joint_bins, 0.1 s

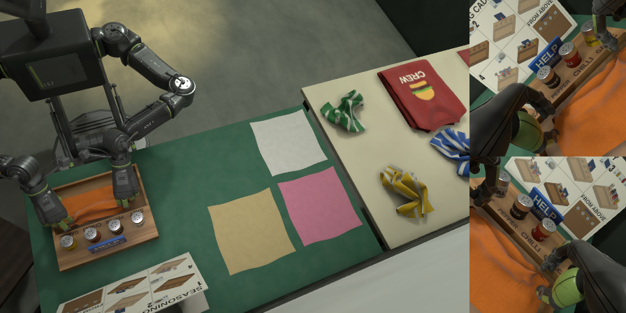R joints 93 35 -89 97 63 -69 54, 569 -106 65, 0 -1 -100, 98 20 -1, 28, tips 15 28 125, 24 66 125, 7 75 127, -10 40 66, -22 39 59. L joints 86 33 -80 97 59 -75 53, 566 86 69, 0 0 -100, -98 21 0, 24, tips 15 -28 124, 24 -66 126, 6 -67 126, -10 -40 66, -22 -39 60. Torso joints 278. Base. Camera 1026 166 1216, -37 26 -89, 38 92 11

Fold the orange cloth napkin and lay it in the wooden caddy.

132 129 131 132 132 122 129 98 128 124 128 128 132 128 128 131 127 128 128 128 128 128 128 132 129 131 132 132 122 129 96 128 132 128 128 124 128 128 124 128 128 128 128 128 128 128 128 128 128 128
